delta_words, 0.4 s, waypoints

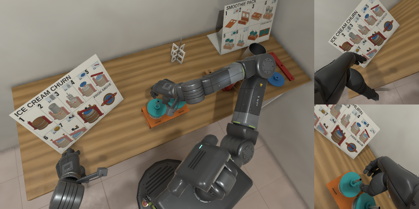R 65 722 364, -3 100 6, -79 -6 61, 30, tips 15 24 125, 21 70 126, 4 69 125, -13 70 122, -27 72 109. L -235 754 79, 0 100 0, 49 0 -87, 96, tips 15 12 123, 21 -104 125, 4 -106 125, -13 -107 121, -28 -104 102. Base. Camera 949, 7 90 42, 100 -8 0

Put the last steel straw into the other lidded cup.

R right 69 up 24 away 31 tipnear 1 cw 2 tipright 1t500500500i500501500m500500500r500500500l500500500 L right 1 tipaway 0t501500500i500498500m500500500r500500500l500500500 B500500500
